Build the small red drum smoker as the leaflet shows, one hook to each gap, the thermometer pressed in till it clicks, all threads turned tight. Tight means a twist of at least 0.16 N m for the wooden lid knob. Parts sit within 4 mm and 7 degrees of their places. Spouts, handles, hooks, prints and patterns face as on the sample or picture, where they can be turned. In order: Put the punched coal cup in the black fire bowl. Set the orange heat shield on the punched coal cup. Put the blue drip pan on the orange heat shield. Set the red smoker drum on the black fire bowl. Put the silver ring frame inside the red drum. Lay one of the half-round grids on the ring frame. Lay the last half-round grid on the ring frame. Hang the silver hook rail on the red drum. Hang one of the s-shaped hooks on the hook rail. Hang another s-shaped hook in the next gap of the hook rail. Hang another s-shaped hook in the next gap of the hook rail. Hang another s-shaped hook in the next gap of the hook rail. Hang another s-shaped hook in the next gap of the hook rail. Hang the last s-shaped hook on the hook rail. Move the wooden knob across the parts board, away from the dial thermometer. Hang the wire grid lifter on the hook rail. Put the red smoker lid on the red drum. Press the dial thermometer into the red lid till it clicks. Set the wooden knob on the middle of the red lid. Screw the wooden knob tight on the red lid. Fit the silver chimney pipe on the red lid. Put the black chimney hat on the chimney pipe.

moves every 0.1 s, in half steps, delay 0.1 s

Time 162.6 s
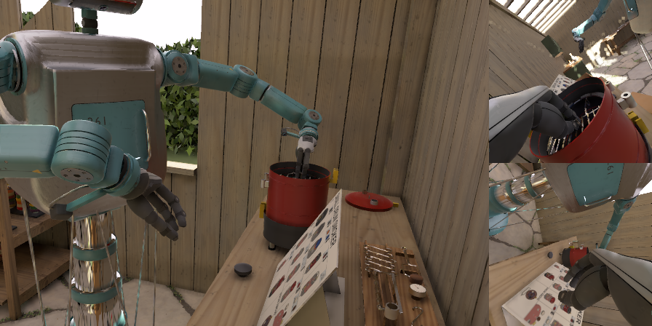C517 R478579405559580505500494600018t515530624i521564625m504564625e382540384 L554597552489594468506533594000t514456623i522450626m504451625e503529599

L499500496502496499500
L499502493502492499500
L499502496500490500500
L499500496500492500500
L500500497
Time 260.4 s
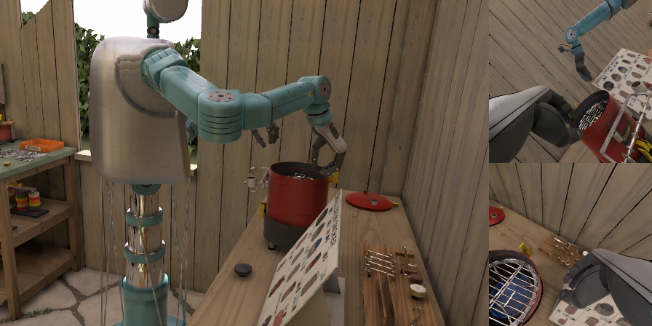C517 R562575507474590536590536475012t515533624i521560625m504561625e494536449 L528575570539586468432550554021t515471625i521436625m504435625e452581646

B489445579
B489444581
B490443581
B490444580
B490446578
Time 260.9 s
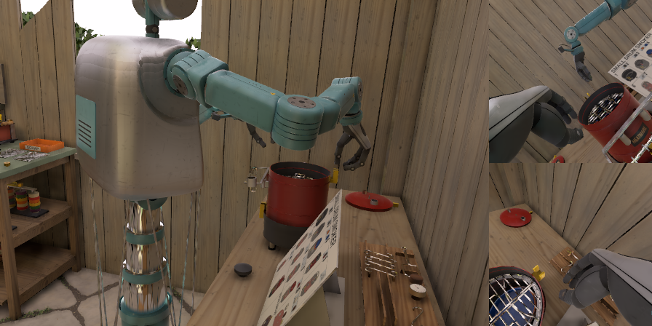C517 R579575519466590527593536500012t515533624i521560625m504561625e533536445 L528575570546586480420550533021t515471625i521436625m504435625e433581620

B490448575
B490450571
B490453567
B491457562
B492461557
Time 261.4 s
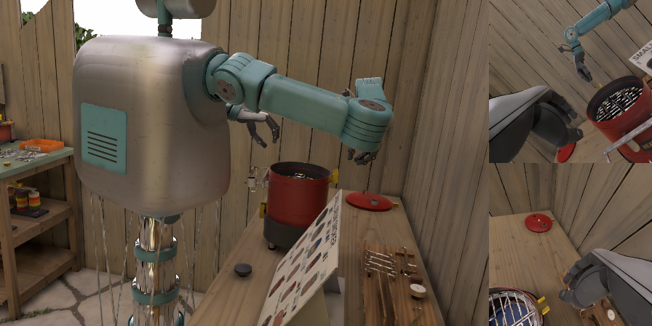C517 R593576537459590515589536529012t515533624i521560625m504561625e569536451 L529575570550587495414550508021t515471625i521436625m504435625e423581591

B493465550
B493470543
B494476535
B495482527
B497488519
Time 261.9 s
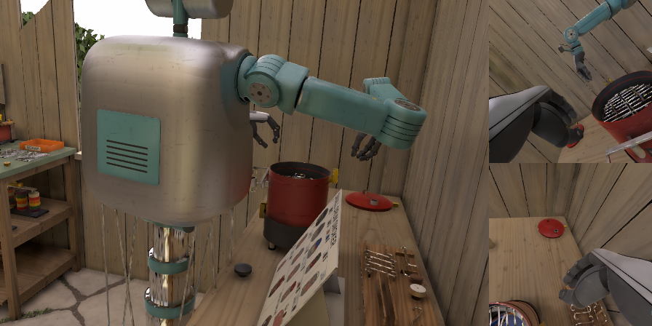C517 R598576548457590508583536543012t515533624i521560625m504561625e590536461 L530575571550587504414550493021t515471625i521436625m504435625e422581572

B498493510
hold
hold
hold
hold
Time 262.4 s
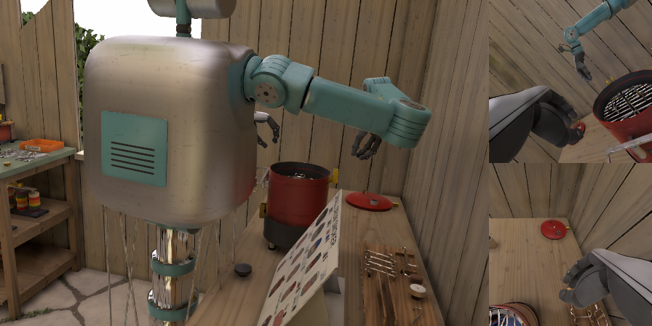C517 R599576550457590507582536546012t515533624i521560625m504561625e594536463 L529575571550587505414550491021t515471625i521436625m504435625e422581568

hold
hold
hold
R503518492502496495500
R509538481503492488500
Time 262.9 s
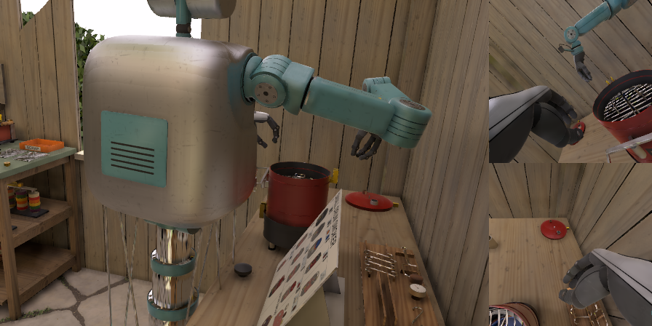C517 R599576550457590507582535546012t515533624i521560625m504561625e594536463 L529575571550587505414550491021t515471625i521436625m504435625e422581568

R514560467507488481500
R518574461509484476500
R519582459508482474500
R519586459508480474500
R520588456510480474500
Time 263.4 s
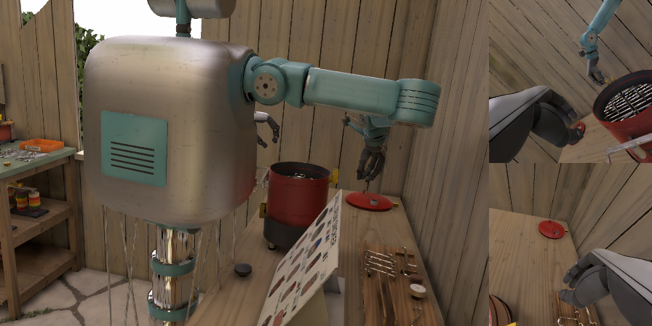C517 R604594541474596508580516558012t515533624i521560625m504561625e593524453 L529575571550587505414550491021t515471625i521436625m504435625e422581568

R519588454510482474500
R519588454508482474500
R521588455508482474500
R522588457510480474500
R522586457510480474500
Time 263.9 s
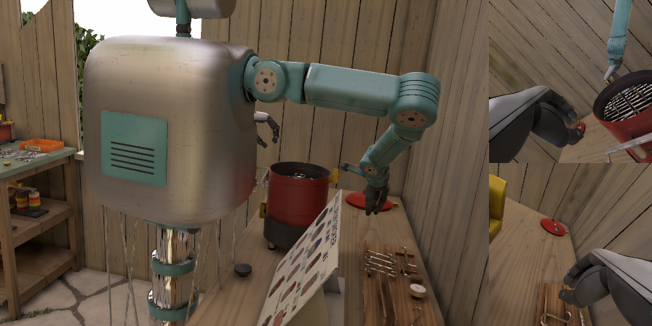C517 R609615531493599513571496570012t515533624i521560625m504561625e593523451 L529575571550587505414550491021t515471625i521436625m504435625e422581568

R520580458510482474500
R520572462508484474500
R515556471506486480500
R511536480503490488500
R507518490
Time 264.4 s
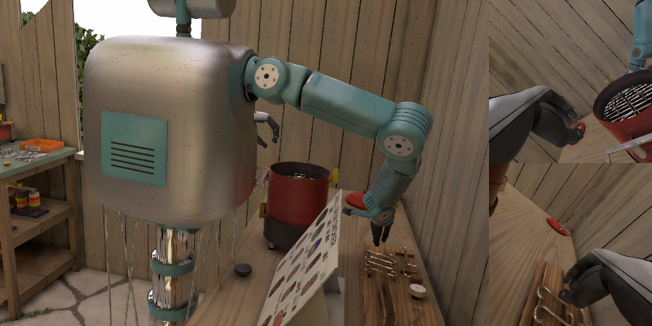C517 R615636520512597521555476580012t515533624i521560625m504561625e589538447 L529575571550587505414550491021t515471625i521436625m504435625e422581568

R502504499501498497500
hold
R500500500
hold
hold
hold
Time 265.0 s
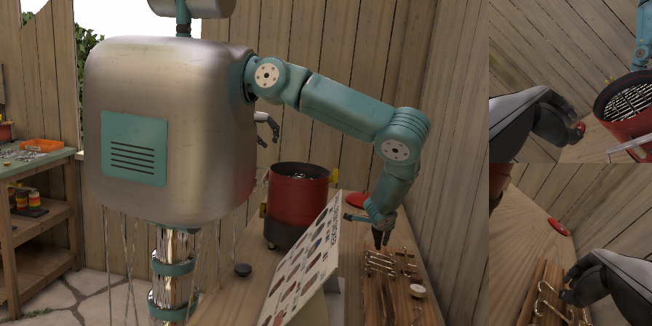C517 R616638519514597521553474581012t515533624i521560625m504561625e588540447 L529575571550587505414550491021t515471625i521436625m504435625e422581568

R502514504
R504530509
R504534509
R503528507
R504522505
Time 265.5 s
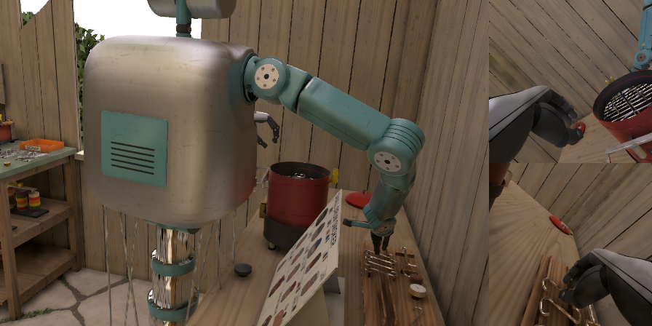C517 R616642521514597522554475581012t515533624i521560625m504561625e586547447 L529575571550587505414550491021t515471625i521436625m504435625e422581568

R504518505t500502500i500498500m500498500
R502512504t500504500i500496500m500496500
Rt500502500i500498500m500498500
R500502500t500503500i499498500
Rt500501500i500499500m500499500
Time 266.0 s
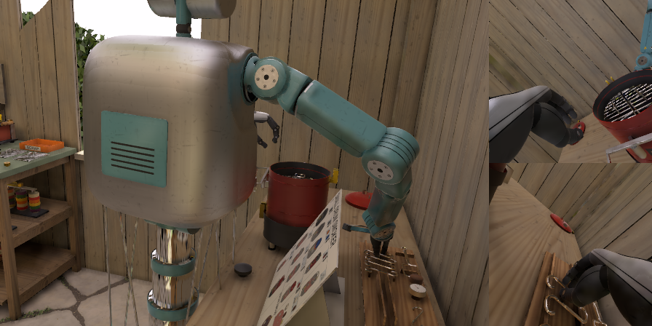C517 R617647522514597521554475581007t515536624i521557625m504558625e583551448 L529575571550587505414550491021t515471625i521436625m504435625e422581568

Rt500504500i500496500m500496500
Rt500504500i500496500
Ri500496500m500496500
Rt500499500i500501500
Rt500504499i500497499m500499500
Rm500500499
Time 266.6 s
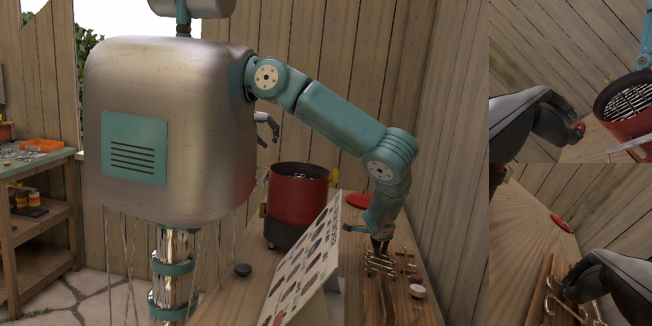C517 R617646522514597522554474580002t515538625i521555626m504555625e583552448 L529575571550587505414550491021t515471625i521436625m504435625e422581568

Rt500505498
Rm500499499
Rt500504499
hold
hold
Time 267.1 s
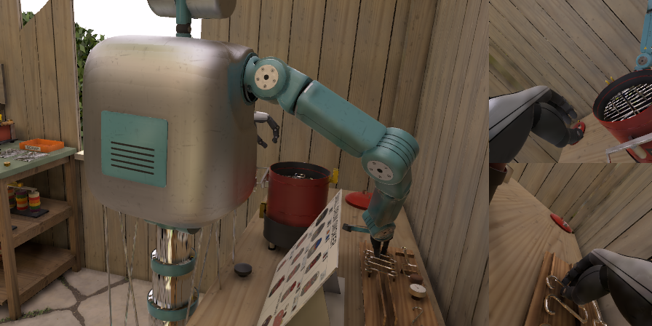C517 R617647522514597521554475581001t515539624i522555626m504555625e583552448 L529575571550587505414550491021t515471625i521436625m504435625e422581568

R500482500500502500500
R498460501
R493440503500506504500
R486426504499510512500
R481412511498516521500
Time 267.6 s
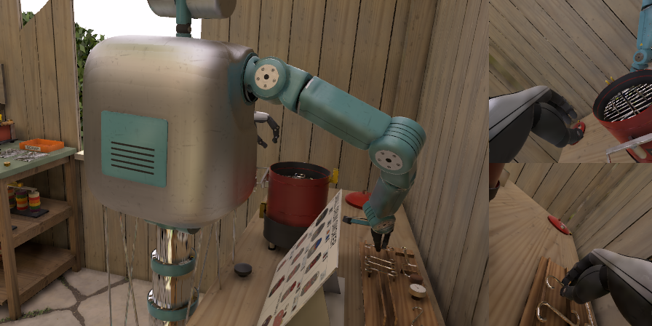C517 R616639522513597521556475579001t515538625i522555626m504555625e587544447 L529575571550587505414550491021t515471625i521436625m504435625e422581568

R475404518496522526500
R476402529494524527500
R477404537495524528500
R481408546497526528500
R484410553497526528500
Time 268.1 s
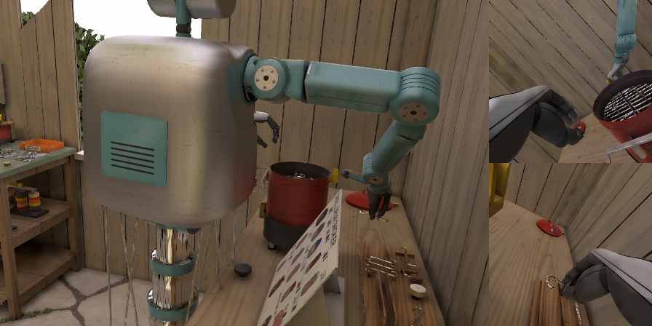C517 R610615528496598517573491568001t515538625i522555626m504555625e593519451 L529575571550587505414550490021t515471625i521436625m504435625e422581568

R486414557495524528500
R485418559497524528500e502510504
R486428557498522525500e500572489
R489438549496518521500e492634493
R489444544496516521500e490640516
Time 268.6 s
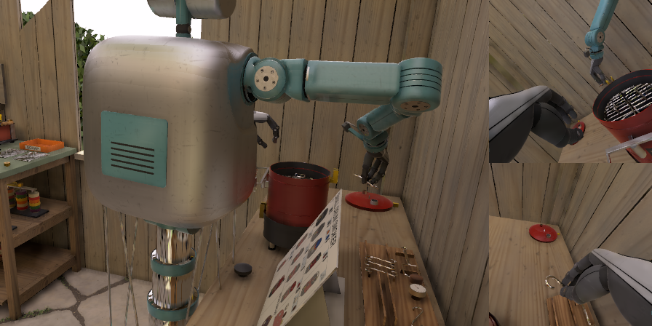C517 R606592542477596518586511550001t515538625i522555626m504555625e593518453 L529575571550587505414550490021t515471625i521436625m504435625e422581568

R488442547496518521500e493610553
R485440550496518521500
R486450542497514517500
R491466528499510512500
R497482512500506504500
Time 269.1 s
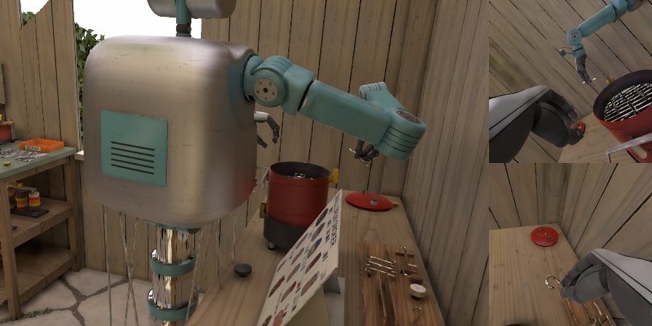C517 R602577555462591520589529536001t515538625i522555626m504555625e592543464 L529575571550587505414550490021t515471625i521436625m504435625e422581568

hold
hold
hold
B501502498
B502506491
B503512483
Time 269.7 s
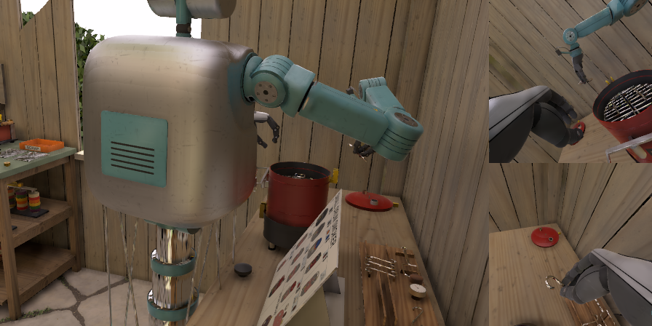C517 R601575556461590521589531534001t515538625i522555626m504555625e592544467 L529575571550587505414550491021t515471625i521436625m504435625e422581568

Rt501504499i499497499m500499500 B505518474
B507523466
B509528458
B511533451
B513538444
